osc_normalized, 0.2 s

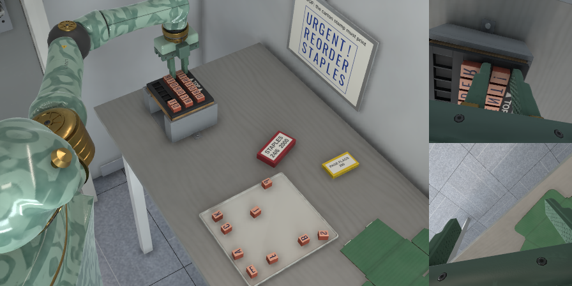R 467 -228 262, 0 0 -100, 0 100 0, 110. L 247 741 107, 1 -1 -100, 84 55 1, 27. Base. Camera 365 -373 1066, -1 66 -75, 100 2 0

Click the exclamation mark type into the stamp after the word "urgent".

[0.000, 0.000, 0.000, 0.000, 0.000, 0.000, -1.00, -0.002, 0.000, 0.005, 0.000, 0.000, 0.000, 0.35, 0.000, 0.000, 0.000]
